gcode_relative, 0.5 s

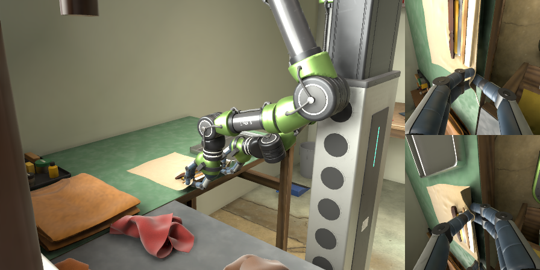R 307 60 31, 65 -1 -76, -76 0 -65, 0, tips 0 -4 146, 12 5 147, -12 7 148. L 307 227 32, 68 0 -74, -74 0 -68, 0, tips 0 6 145, 12 -4 147, -12 -3 146. Base. Camera -468 974 534, 66 -69 -30, -72 -69 -1

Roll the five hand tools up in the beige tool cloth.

T1 G91 G1 X14.9 Y0.0 Z17.3 A-0.3 B5.2 C0.0 S0.0
T1 M100 (index) 0.0 -1.0 0.0
T2 G91 G1 X14.3 Y0.1 Z16.6 A-0.3 B3.6 C0.0 S0.0
